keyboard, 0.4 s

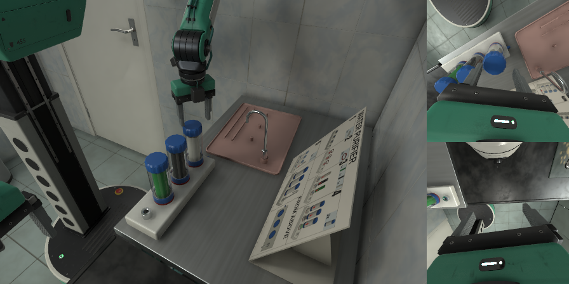R -289 364 171, 0 100 0, -38 0 -93, 110. L -56 415 625, 0 100 0, 92 0 40, 70. Base. Camera 1429, 0 63 78, 100 1 0

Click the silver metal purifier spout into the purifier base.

L> d43 r18 w8 i1 q37 x22
